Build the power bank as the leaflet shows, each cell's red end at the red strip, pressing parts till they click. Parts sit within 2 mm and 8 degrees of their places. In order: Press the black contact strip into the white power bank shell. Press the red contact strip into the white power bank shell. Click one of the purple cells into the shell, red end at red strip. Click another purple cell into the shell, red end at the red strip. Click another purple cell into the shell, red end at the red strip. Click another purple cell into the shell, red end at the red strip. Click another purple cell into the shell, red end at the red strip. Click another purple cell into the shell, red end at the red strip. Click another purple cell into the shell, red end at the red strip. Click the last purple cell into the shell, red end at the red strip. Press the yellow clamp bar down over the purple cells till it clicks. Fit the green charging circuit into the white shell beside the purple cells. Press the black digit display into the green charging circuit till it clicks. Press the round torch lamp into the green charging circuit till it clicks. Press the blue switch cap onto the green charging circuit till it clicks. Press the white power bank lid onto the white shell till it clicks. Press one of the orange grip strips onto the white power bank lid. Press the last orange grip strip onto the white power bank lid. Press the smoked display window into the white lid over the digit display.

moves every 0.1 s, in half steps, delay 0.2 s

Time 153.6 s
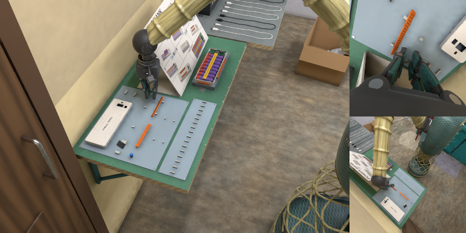C548 R474724487501600500401501511016e572598500

R500508500
hold
hold
R502500499498498501491
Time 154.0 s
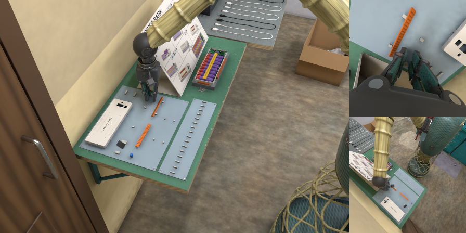C548 R474727487501600500401501511016e571599500

hold
R500500500500500500500
hold
hold
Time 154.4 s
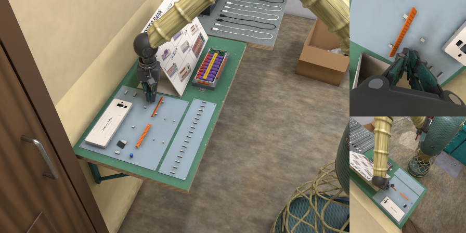C548 R474727487501600500400501510008e571599501

R502498499500500500497
hold
hold
R499500498
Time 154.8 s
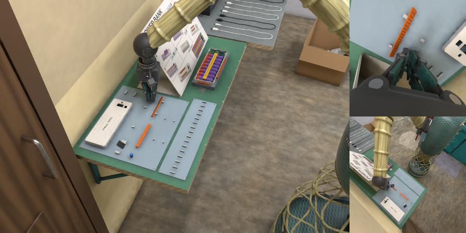C548 R474727487501600500401501510008e571599500

R499498498
R500490500
R498480496
R493474483500506500500
R487472464500514500500
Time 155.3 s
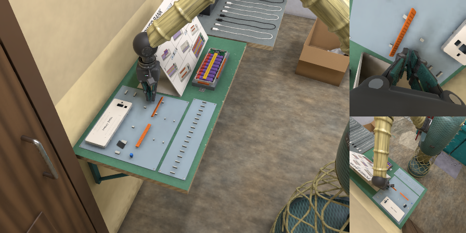C548 R474726487501600500401501510007e572599500

R490480439500526500500
R505486422500536500500
R540486428502548499500
R573484446500556500500
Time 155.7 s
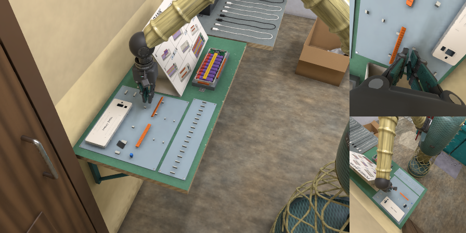C548 R472721477501600500403501524007e571597494

R591482465500562500500
R594484481500566500500
R588488505500570500500
R581490529499570498500
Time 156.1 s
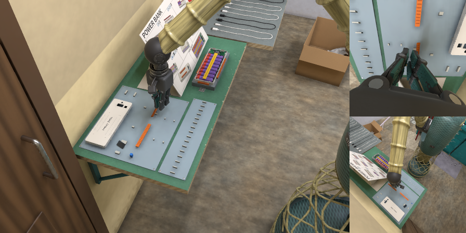C548 R488717466500600500423500563007e578584480

R566492555499572498500
R552496569499574498500
R543500573499572498500
R539500575500572500500
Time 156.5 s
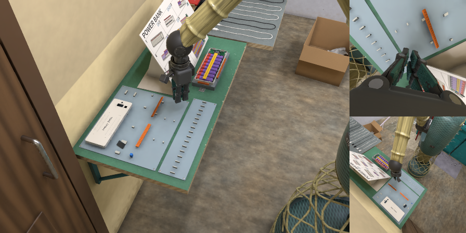C548 R504715474500600500467500594007e589574471

R538500577502572499500
R537500575501574497500
R537498574499574498500
R537498575502572499500
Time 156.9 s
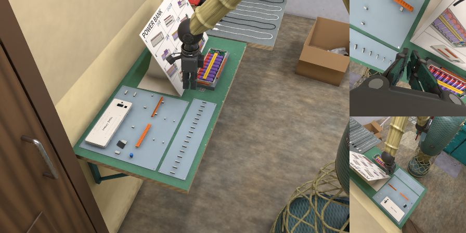C548 R513715490500600500522500598007e593570469

R537500575502572499500
R537500574502572499500
R538500577502572499500
R541500580502570499500
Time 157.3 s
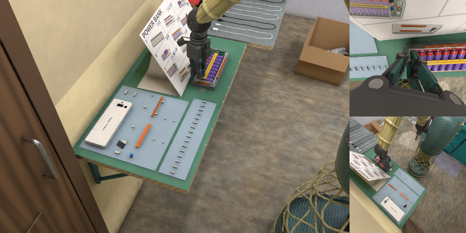C548 R521715507501600499571500571007e594570467

R542500582502568499500
R543500584502568499500
R544500586500566500500
R545500588500562500500
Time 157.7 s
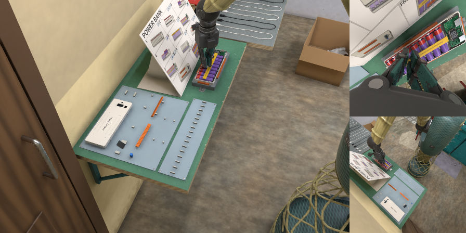C548 R531715525501600499597499525007e592571467

R545498590502554499500e481516516
R541500585502546499500
R536502572502536499500
R531504559502524499500
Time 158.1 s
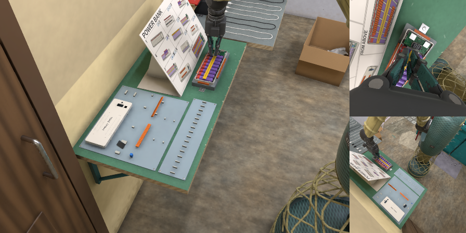C548 R541715544501600499598499480007e589574471

R523506540502514499500
R514508523
R505506511
R501502502
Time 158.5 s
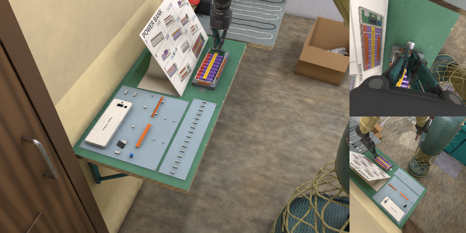C548 R547717555501600499593499464007e587576477

hold
hold
hold
hold
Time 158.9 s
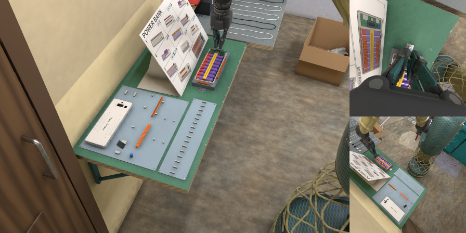C548 R547717556501600500593499464007e587576478

R502506499
R502512499498502501500
R500512500
R501506502
hold
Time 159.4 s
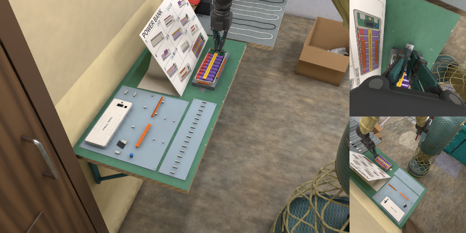C548 R547719556501600499593499464007e587577479

R501500497500500500507
hold
R500500500
hold
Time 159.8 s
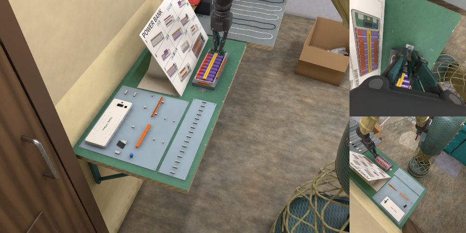C548 R547720556501600499593499464015e587577480

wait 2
R500494500
R500490500500500500485
R500490500
R502496499
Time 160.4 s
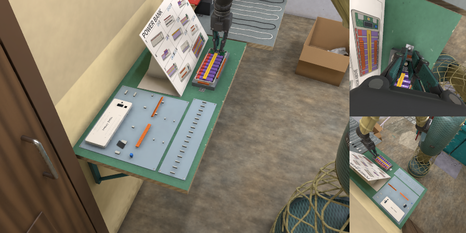C548 R547719556501600499593499464015e587577480

R501500502500498500500
hold
R500504500
R501508497
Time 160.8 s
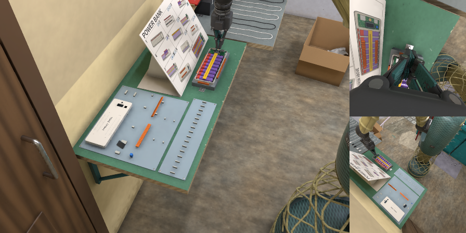C548 R547718556501600499593499464000e587576480

R501512497
R500514500
R500516500
R500518500
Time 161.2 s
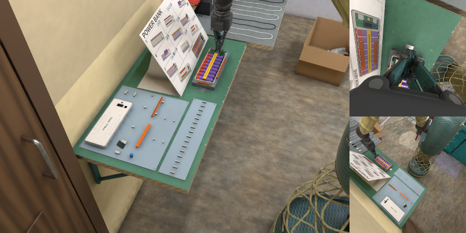C548 R547720556501600499593499464000e587577481

R500520500
hold
hold
R500500500
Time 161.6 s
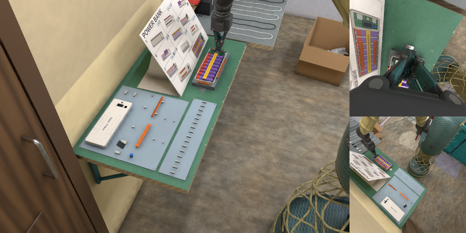C548 R547720556500600498593499464000e587577482

R498484496
R490476480502496499500
R481476458502490499530
R470486437502480499500
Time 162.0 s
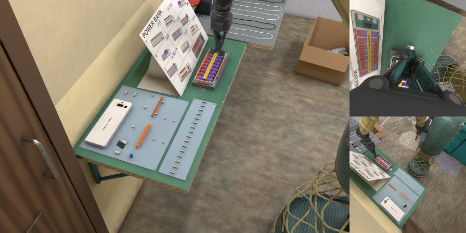C548 R547719556501600498593499464000e587577480

R459496420500472500500
R453500411498464501500
R451498408500456500500
R451498408500450500500
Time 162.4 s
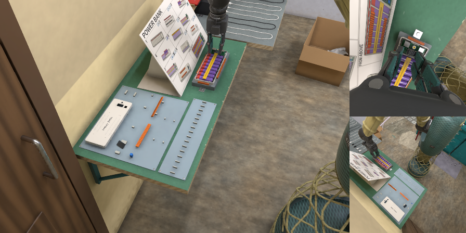C548 R540716544501600499598499478030e588574471

R451500406498448501500
R451500408498444501500e505494474
R452500409498440501500e504496477
R452498409498438501500e505496487
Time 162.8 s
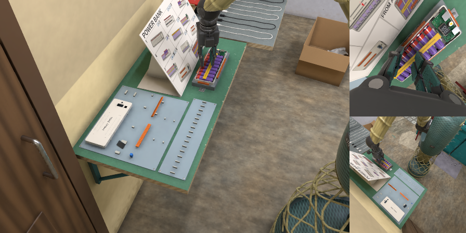C548 R529716523501600500599499514030e590573464

R455500410498436501500e507496495
R455500412500434500500e504498498
R454500413500434500500
R454500413498434501500
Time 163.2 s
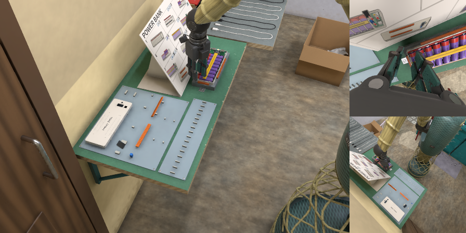C548 R519716504501600500582499558030e590572459

R455500412498434501500
R456500414498434501500
R454498415498434501500
R453500416498432501500
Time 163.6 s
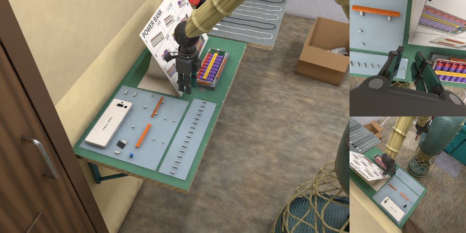C548 R509716485501600500543499590030e589573458

R451502416498434501500
R448500415498434501500
R446500416500436500500
R444500417500436500500
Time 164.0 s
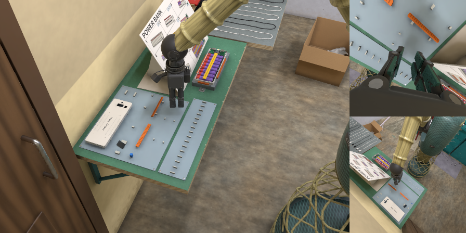C548 R498716466501600500493500600030e585576460

R440500417498438501500
R440500417498442501500
R440502417498444501500
R438500413498446501500e459544480
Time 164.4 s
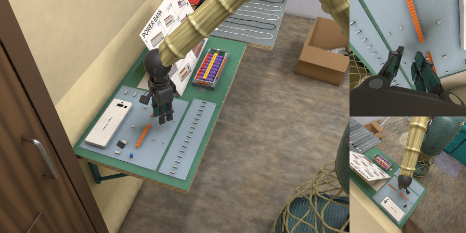C548 R485716448502600501447500585030e578583459

R438500413498452501500e459548474
R441500414499458503500
R444502421499464503500
R454506435500474500500
